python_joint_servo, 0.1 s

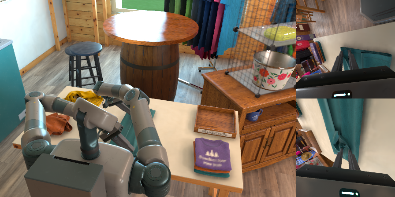R joints 104 -21 -123 48 -88 98 -109, 721 50 42, 29 -62 -73, 24 79 -57, 20. L joints 88 39 -94 137 -103 44 -78, 412 -36 29, 0 -70 -71, 0 71 -70, 20. Torso joints 528. Base. Camera -588 -347 1045, 82 18 -55, 23 -97 2
right.servo_j([1.812, -0.366, -2.154, 0.843, -1.538, 1.712, -1.903])
right.gripper.move(0.020)
left.servo_j([1.542, 0.676, -1.634, 2.388, -1.795, 0.762, -1.368])
left.gripper.move(0.020)
torso.move(0.528)
base.move(0.000, 0.000, 0.000)

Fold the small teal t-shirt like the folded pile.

right.servo_j([1.822, -0.386, -2.145, 0.814, -1.531, 1.728, -1.920])
left.servo_j([1.555, 0.733, -1.630, 2.398, -1.717, 0.747, -1.449])
